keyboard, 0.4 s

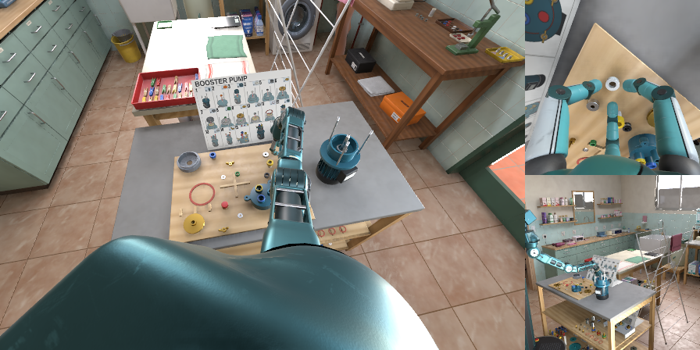R 80 685 579, 0 100 0, 28 0 -96, 38, tips 0 -27 153, 23 13 152, -24 14 152. Base. Head 34 57. Camera 737, 0 84 54, 100 0 0

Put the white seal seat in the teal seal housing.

> f23
